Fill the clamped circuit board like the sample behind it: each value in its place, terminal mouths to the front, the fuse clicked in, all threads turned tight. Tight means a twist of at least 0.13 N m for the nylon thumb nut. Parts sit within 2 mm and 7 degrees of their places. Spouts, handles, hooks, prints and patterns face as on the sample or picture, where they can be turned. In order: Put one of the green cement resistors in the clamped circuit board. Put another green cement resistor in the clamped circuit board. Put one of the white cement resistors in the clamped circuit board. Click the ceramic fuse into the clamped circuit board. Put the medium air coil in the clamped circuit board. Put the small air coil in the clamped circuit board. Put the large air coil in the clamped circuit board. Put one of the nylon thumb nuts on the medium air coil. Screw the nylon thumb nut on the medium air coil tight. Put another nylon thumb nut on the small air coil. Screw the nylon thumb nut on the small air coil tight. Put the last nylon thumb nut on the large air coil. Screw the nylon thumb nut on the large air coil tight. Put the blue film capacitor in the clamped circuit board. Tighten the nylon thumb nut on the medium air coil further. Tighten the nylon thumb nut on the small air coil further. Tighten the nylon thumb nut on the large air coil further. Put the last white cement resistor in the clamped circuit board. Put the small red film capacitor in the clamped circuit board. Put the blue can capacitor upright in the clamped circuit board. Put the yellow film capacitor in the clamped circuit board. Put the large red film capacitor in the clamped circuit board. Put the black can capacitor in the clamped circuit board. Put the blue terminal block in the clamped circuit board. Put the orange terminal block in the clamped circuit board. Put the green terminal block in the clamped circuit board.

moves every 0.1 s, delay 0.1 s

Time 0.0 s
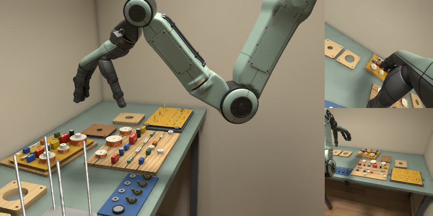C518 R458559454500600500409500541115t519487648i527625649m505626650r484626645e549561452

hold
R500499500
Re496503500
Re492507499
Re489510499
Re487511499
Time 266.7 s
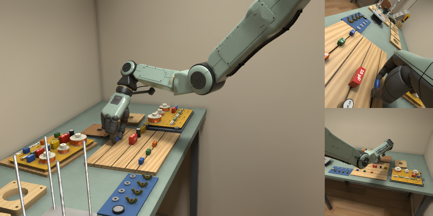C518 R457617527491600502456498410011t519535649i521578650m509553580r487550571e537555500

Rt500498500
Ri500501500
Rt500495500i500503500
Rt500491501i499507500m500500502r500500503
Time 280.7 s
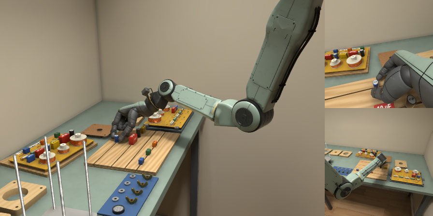C518 R458616529456578455429501570012t519534649i521578650m508552586r487548577e569577476

Rm500501502
Rm500501502
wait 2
R499500500502498498500
R498499499506494494500
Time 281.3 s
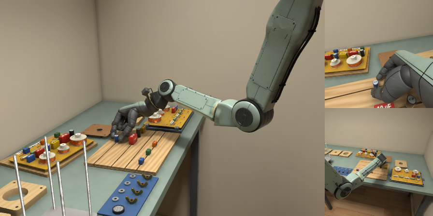C518 R458616529457578455429501570012t519534649i520579651m508553590r487548579e568577476

R498497498509492492500
R497497499510491492500
R497497498510491492500
R498497497510491493500
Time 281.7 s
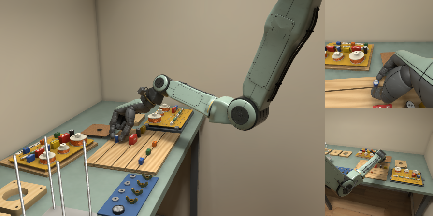C518 R458616528471588462421501561012t519534649i520579651m508553590r487548579e564576478

R498498498510491493500
R498498498510490493500
R498498497511490494500
R498498497511491495500
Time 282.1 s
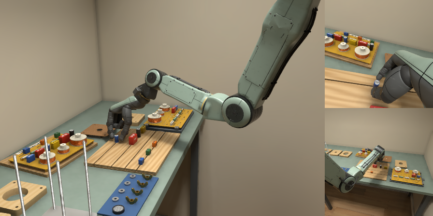C518 R457615528486595473413501549012t519534649i520579651m508553590r487548579e560574479

R498499497511491495500
R499499497512491495500
R499499497512491495500
R499499497512491496500
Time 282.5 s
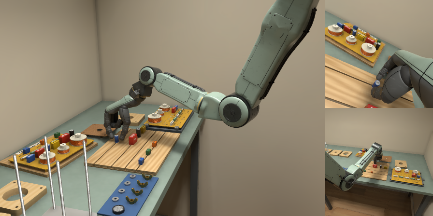C518 R457615527496599490407500536012t519534649i520579651m508553590r487548579e558574477

R499499497509493497500
hold
hold
R499500500500500500500
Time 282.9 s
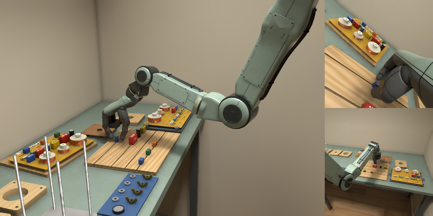C518 R457615527500600500404500529012t519534649i520579651m508553590r487548579e558574476

hold
Rt500504500i500495500
Rt500505500i501493500
Rt500505500i501493500
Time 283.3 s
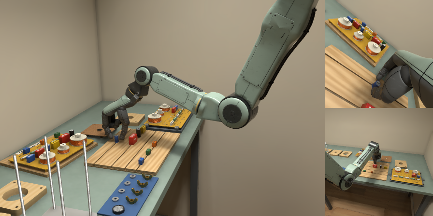C518 R457615527500600500404500529011t519535649i520578651m508553590r487548579e558574476

Rt500505500i501493500
Rt500505500i501493500
Rt500502499i500496499
Rt501506498i501493497m500500498r500500499
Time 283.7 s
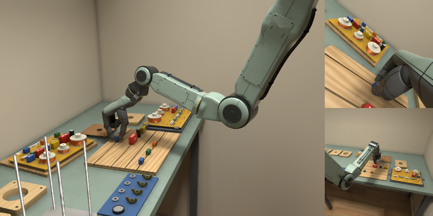C518 R457615527500600500404500529003t519539649i521571652m508553590r487548579e558574476

Rt501510497i501490496m500499496r500500496
Rt501511497
Rt501512497i502490497m500500496r500500496
Rm500500496r500500497
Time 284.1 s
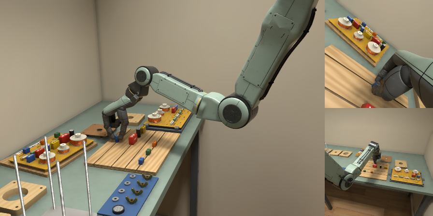C518 R457615527500600500404500529001t519540649i521570650m508552586r487548576e558574476

Ri502489497m500500496r500500497
Rm500500496r500501497
hold
Rm500500496r500501497
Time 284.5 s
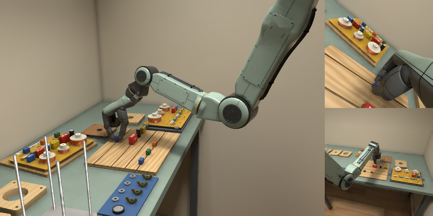C518 R457615527500600500404500529001t519540649i522570651m508552581r487549572e558574476

hold
Rm500501497r500501497
R500495500
R500487500
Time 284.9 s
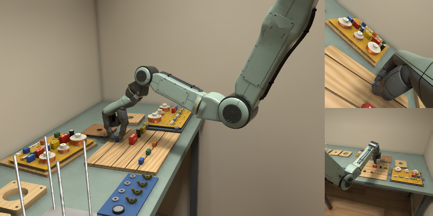C518 R457615527500600500404500529002t519540649i522570651m508553577r487550568e558574476

R502477502t502510497m500501499r500501499
R504467505
R511467514
R521478528
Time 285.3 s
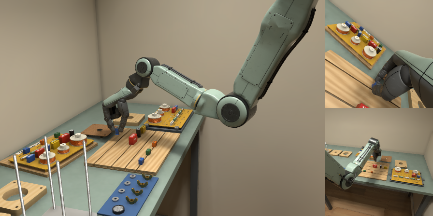C518 R458603528500600500404500529002t519540649i522570651m508554576r487551567e556573479

R529489539
R532496543
R532500542
R532500541
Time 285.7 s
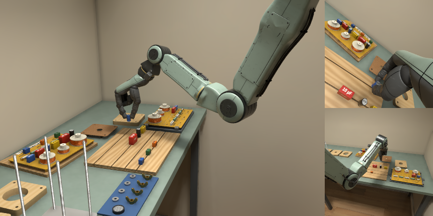C518 R469599543500600500404500529002t519540649i522570651m508554576r487551567e559572484

R532500542
R532500542500501500500
R531500542
R531500542
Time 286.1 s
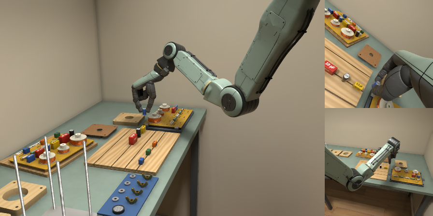C518 R484599562500600500404500529002t519540649i522570651m508554576r487551567e562571493

R532500541
R532500541501500500500t503511497
R532500541
R532500542
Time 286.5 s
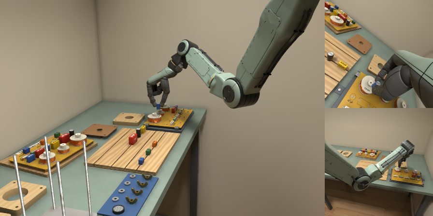C518 R498599580499600500404499529002t519540649i522570651m508554576r487551567e565567503

R528507537
R521520528
R513526517
R506523507501501500500
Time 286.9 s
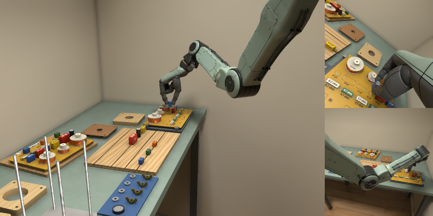C518 R510603597499600500404499529002t520540649i522570651m508554576r487551567e569561513

R501515501
R499506499
hold
hold
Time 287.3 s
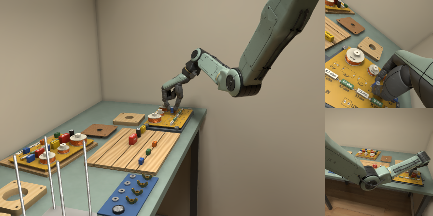C518 R511610598499600500405499530002t520540649i522570651m508554576r487551567e570561513

hold
R500501499
R500502500500501499500
R500504500
R500505500
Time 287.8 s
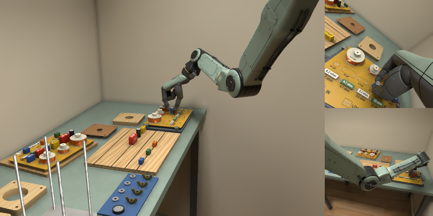C518 R511611598500600500405500531002t520540649i522570651m508554576r487551567e570562513

hold
hold
hold
R500501500
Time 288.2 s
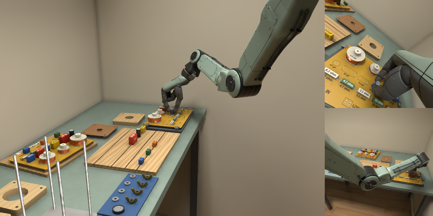C518 R511612598500600500405500531002t520540649i522570651m508554576r487551567e570562513

R500503500
hold
hold
Rt502508498i501492497
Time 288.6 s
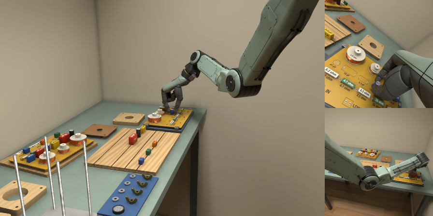C518 R511613598500600500405500531002t520540649i522570651m508554576r487551567e570562513

Rt500503499i500497499
Rt500499500i500501500
hold
Rt500499500i500501500
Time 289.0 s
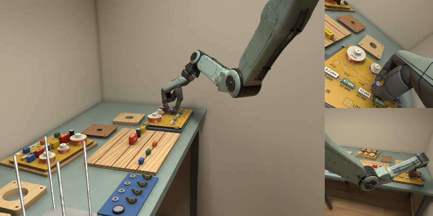C518 R511613598500600500405500531005t520538649i522571651m508554576r487551567e570562513

Ri500501500
Rt500497500i499503500
Rt500495500i499506500m500499503r500499504
Rt500497500i499505500m500499504r500499506
Rt500499500i500502500m500499509r500499506
Rt500502500i500500499m499500506r500499507
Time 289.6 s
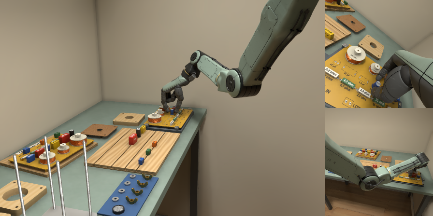C518 R511613598500600500405500531011t520534649i521576651m508553578r487550571e570562513

Rm500500503r500499506
Rm500500503r500499505
hold
hold
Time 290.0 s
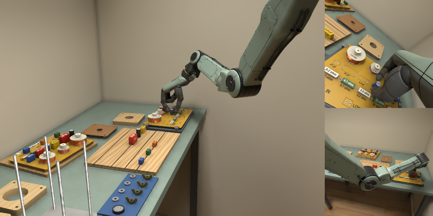C518 R511613598500600500405500531009t520536649i521576650m508553586r487549579e570562513

R499492499m499500503
R498484497500501500500
R493479488m500500502
R486478478500501500500m500500501
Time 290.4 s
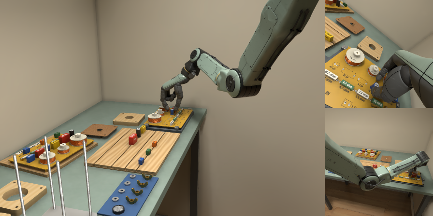C518 R511608597500600501405500532009t520536649i521576650m508553589r487549579e569563511

R478485468
R473496460499501500500
R472500457
R472500457500501500500
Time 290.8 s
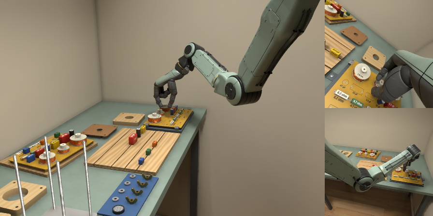C518 R502603585500600501406500533009t520536649i521576650m508552589r487549579e567567503

R472500457
R472501458499501500500
R474501462
R477502466
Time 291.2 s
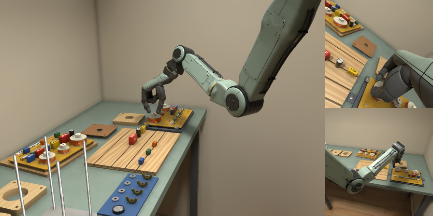C518 R490603565500600501406500534009t520536649i521576650m508552589r487549579e565572491

R484503475500501500500
R490505484
R495504492
hold
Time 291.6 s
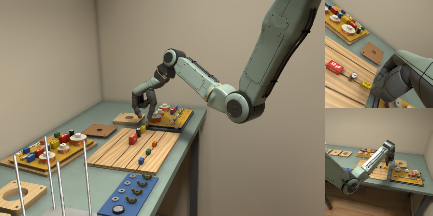C518 R482604554500600501407500536009t520536649i521576650m508552589r487549579e565574485

hold
hold
R499504497
R497509493
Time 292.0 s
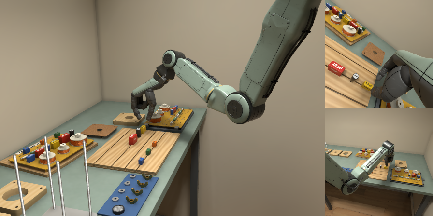C518 R482605553500600500407500536009t520536649i521576650m508552589r487549579e565574484

R496514491
R497515491
R498515495
R500514498
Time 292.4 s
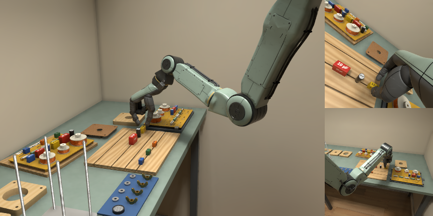C518 R480611550500600500407500536009t520536649i521576650m508552589r487549579e566575481

R500511500
R500506500
R500502500
hold
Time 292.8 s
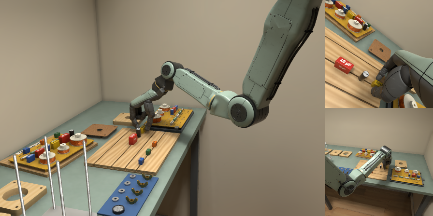C518 R480615549500600500407500536009t520536649i521576650m508552589r487549579e567576481

R500500500
hold
R500500500499500500500
R500496500
R500491500
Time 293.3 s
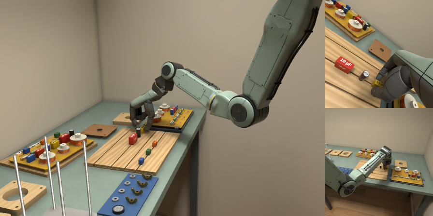C518 R480615549500600499407500536009t520536649i521576650m508552589r487549579e567576481

R500486500
R501483501
R503481508
R505482514
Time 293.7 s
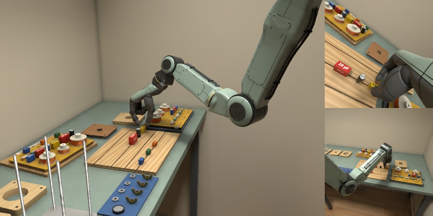C518 R481609550500600500407500535009t520536649i521576650m508552589r487549579e566575482

R504489511
R502497504500500500500
hold
hold
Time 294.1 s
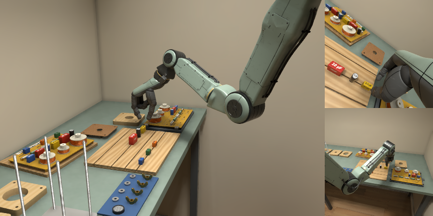C518 R482605554500600500407500536009t520536649i521576650m508552589r487549579e565574485

R498505496
R496510492500501500500
R496513490
R497515491
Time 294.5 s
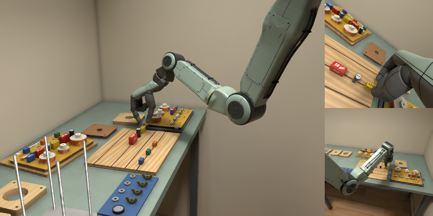C518 R481608551500600500407500536009t520536649i521576650m508552589r487549579e565574484

R498515495
R499514498
R500511500
R500507500
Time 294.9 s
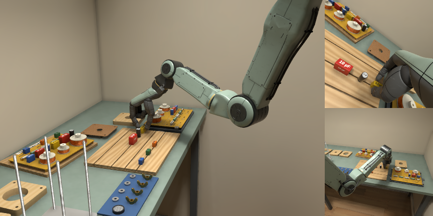C518 R480615549500600500407500536009t520536649i521576650m508552589r487549579e566576481

hold
hold
hold
R500496500
R500491500
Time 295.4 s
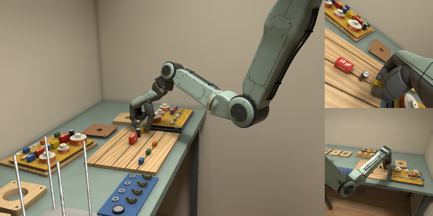C518 R480615549500600500407500536009t520536649i521576650m508552589r487549579e567576481

R500486500
R501483501
R504481508
R506482514
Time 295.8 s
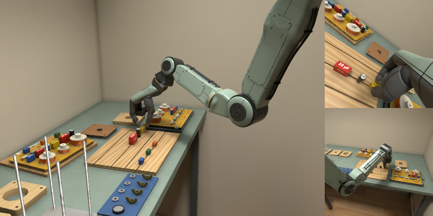C518 R481609550500600500407500536009t520536649i521576650m508552589r487549579e565575483

R504490511
R501497504
hold
hold
